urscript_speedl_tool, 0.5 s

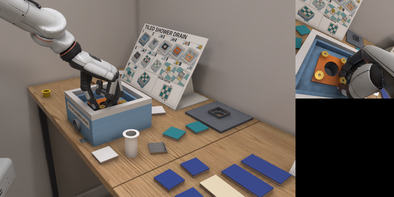R -148 394 827, -1 100 1, 95 1 30, 15, tips 21 49 176, 34 85 178, 9 85 177, -14 60 79, -31 59 72. Base. Camera 492, 0 41 91, 100 -1 0

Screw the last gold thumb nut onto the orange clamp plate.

speedl(in_tool([0.001, 0.002, -0.001, 0.00, 0.00, 1.29]), a=5)
rq_move(255)
set_thumb([0.000, 0.000, 0.000])
set_index([0.000, 0.000, 0.000])
set_middle([0.000, 0.000, 0.000])
set_ring([0.000, 0.000, 0.000])
set_little([0.000, 0.000, 0.000])
set_base([0.000, 0.000, 0.000])
